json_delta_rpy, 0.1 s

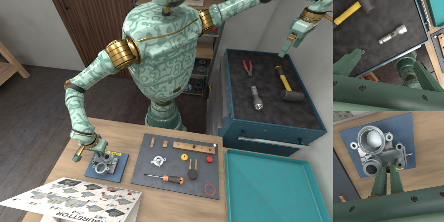R 194 -523 114, 1 -1 -100, -73 -69 0, 9. L 458 361 476, 0 0 -100, 0 -100 0, 110. Base. Camera 637 -446 867, -48 36 -80, 60 80 0

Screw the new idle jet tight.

{"right": {"position": {"x": -0.3, "y": -0.3, "z": 0.0}, "grip": 0.06}}
